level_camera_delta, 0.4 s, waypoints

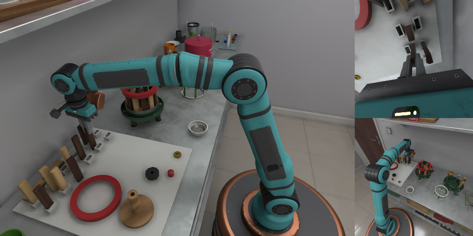R -362 566 645, 0 100 0, -91 0 41, 10. Base. Camera 1499, -1 62 78, 100 2 0

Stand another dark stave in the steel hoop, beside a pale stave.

R502460504500500500490 B500500500
